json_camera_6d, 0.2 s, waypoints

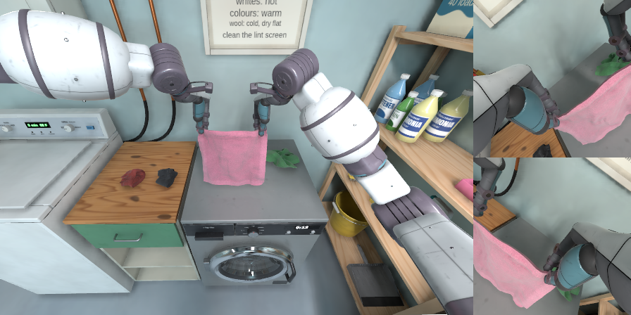R 86 -103 666, -6 78 63, -18 -63 76, 0, tips 21 45 154, 32 63 155, 6 62 155. L -122 -111 663, 0 76 65, -17 64 -75, 0, tips 20 -45 154, 30 -61 154, 6 -60 153. Base. Head 0 40. Camera 1517, 0 -76 -64
{"right": {"position": [0.086, -0.103, 0.666], "rotation": [-0.983, 0.067, -0.171, -0.175, -0.627, 0.759], "gripper": 0.000, "thumb": [0.021, 0.045, 0.154], "index": [0.032, 0.063, 0.155], "middle": [0.006, 0.062, 0.155]}, "left": {"position": [-0.122, -0.111, 0.663], "rotation": [0.985, 0.109, -0.132, -0.171, 0.636, -0.752], "gripper": 0.000, "thumb": [0.020, -0.045, 0.154], "index": [0.030, -0.061, 0.154], "middle": [0.006, -0.060, 0.153]}, "base": [0.000, 0.000, 0.000], "head": [0.000, 0.700]}

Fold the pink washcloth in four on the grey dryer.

{"right": {"position": [0.071, -0.126, 0.691], "rotation": [-0.980, 0.043, -0.193, -0.177, -0.628, 0.758], "gripper": 0.000, "thumb": [0.025, 0.076, 0.142], "index": [0.029, 0.046, 0.147], "middle": [0.007, 0.052, 0.150]}, "left": {"position": [-0.139, -0.133, 0.688], "rotation": [0.985, 0.109, -0.132, -0.171, 0.638, -0.750], "gripper": 0.000, "thumb": [0.025, -0.075, 0.142], "index": [0.028, -0.042, 0.146], "middle": [0.007, -0.055, 0.150]}, "base": [0.000, 0.000, 0.000], "head": [0.000, 0.700]}
